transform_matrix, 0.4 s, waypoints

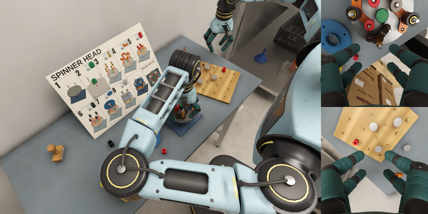R 407 -283 175, 0 0 -100, 74 67 0, 32, tips 19 -24 131, 19 24 131, -19 24 131, -19 -23 131. L 365 68 147, -2 2 -100, -78 -62 0, 46, tips 18 31 131, 19 -31 131, -19 -31 131, -19 31 131. Base. Camera 184 406 739, 36 -44 -82, -82 -57 -5
right matrix: -0.673 0.740 0.003 0.407 0.740 0.673 0.003 -0.283 0.000 0.004 -1.000 0.175; gripper: 0.032; thumb: 0.019 -0.024 0.131; index: 0.019 0.024 0.131; middle: -0.019 0.024 0.131; ring: -0.019 -0.023 0.131
left matrix: 0.620 -0.785 -0.017 0.365 -0.784 -0.620 0.023 0.068 -0.028 -0.001 -1.000 0.147; gripper: 0.046; thumb: 0.018 0.031 0.131; index: 0.019 -0.031 0.131; middle: -0.019 -0.031 0.131; ring: -0.019 0.031 0.131
base: 0.000 0.000 0.000

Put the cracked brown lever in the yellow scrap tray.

right matrix: -0.673 0.740 0.003 0.407 0.740 0.673 0.003 -0.283 0.000 0.004 -1.000 0.176; thumb: 0.019 -0.024 0.132
left matrix: 0.620 -0.784 -0.020 0.364 -0.784 -0.620 0.024 0.068 -0.031 0.000 -1.000 0.096; index: 0.019 -0.030 0.131
